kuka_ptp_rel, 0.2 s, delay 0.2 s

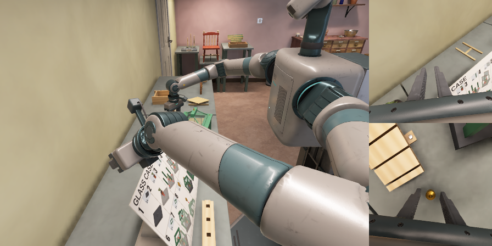R joints 58 63 -72 93 -105 80 -112, 572 -472 27, 0 0 -100, 63 78 0, 52. L joints 119 71 -115 122 -98 39 22, 637 293 347, 63 -44 -64, -57 -82 0, 22. Torso joints 746. Base. Camera 414 752 724, 7 -87 -49, -100 -6 -4

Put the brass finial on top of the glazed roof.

R: PTP_REL {A1 -0.06, A2 -0.03, A3 -0.03, A4 -0.09, A5 0.05, A6 0.00, A7 -0.08}
R: GRIP(23.0)
